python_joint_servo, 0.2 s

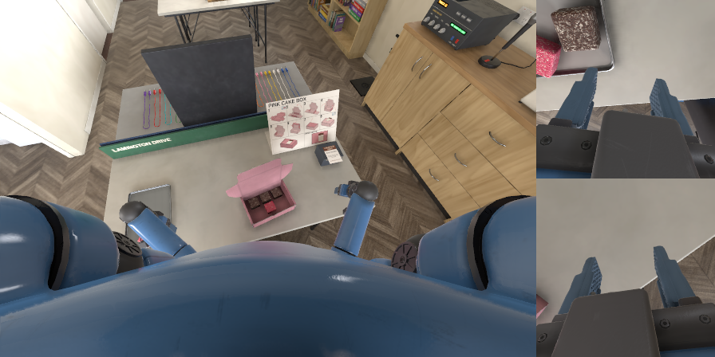R joints 26 -12 114 4 -81 -12, 416 -357 141, 36 -9 -93, -23 -97 0, 61. L joints 52 -8 108 -3 -102 -55, 251 455 106, -7 -1 -100, -4 -100 1, 62. Torso joints 774. Base. Head 0 63. Camera 94 0 919, 45 0 -89, 0 -100 0
right.servo_j([0.446, -0.201, 1.991, 0.078, -1.413, -0.207])
right.gripper.move(0.061)
left.servo_j([0.911, -0.143, 1.877, -0.055, -1.782, -0.962])
left.gripper.move(0.062)
torso.move(0.774)
base.move(0.000, 0.000, 0.000)
head.move(0.000, 1.100)

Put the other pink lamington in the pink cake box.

right.servo_j([0.445, -0.202, 1.991, 0.077, -1.413, -0.206])
left.servo_j([1.098, -0.091, 1.814, 0.022, -1.715, -1.231])
